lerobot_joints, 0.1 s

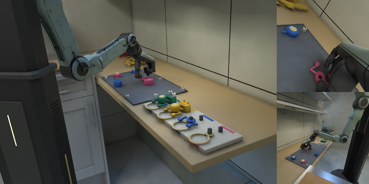R joints 22 10 95 -4 -69 6, 605 -209 25, -2 0 -100, 88 -47 -2, 24, tips 22 26 129, 23 86 130, 8 53 89, -13 48 80. Torso joints 726. Base. Camera -778 -619 493, 89 29 -36, 28 -96 -8
{"j1.pos": 22.3, "j2.pos": 9.6, "j3.pos": 95.2, "j4.pos": -3.9, "j5.pos": -69.0, "j6.pos": 6.2, "grip.pos": 21, "thumb_x.pos": 22.1, "thumb_y.pos": 26.4, "thumb_z.pos": 128.7, "index_x.pos": 22.7, "index_y.pos": 85.6, "index_z.pos": 130.2, "middle_x.pos": 8.2, "middle_y.pos": 52.7, "middle_z.pos": 89.3, "ring_x.pos": -13.3, "ring_y.pos": 48.4, "ring_z.pos": 79.7, "t1.pos": 726.1, "forward.pos": 0.0, "left.pos": 0.0, "turn_left.pos": 0.0}

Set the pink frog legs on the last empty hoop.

{"j1.pos": 22.3, "j2.pos": 9.3, "j3.pos": 94.6, "j4.pos": -3.9, "j5.pos": -68.0, "j6.pos": 6.3, "grip.pos": 20, "thumb_x.pos": 22.2, "thumb_y.pos": 26.1, "thumb_z.pos": 128.7, "index_x.pos": 22.7, "index_y.pos": 85.6, "index_z.pos": 130.1, "middle_x.pos": 8.2, "middle_y.pos": 52.7, "middle_z.pos": 89.4, "ring_x.pos": -13.3, "ring_y.pos": 48.4, "ring_z.pos": 79.8, "t1.pos": 726.1, "forward.pos": 0.0, "left.pos": 0.0, "turn_left.pos": 0.0}
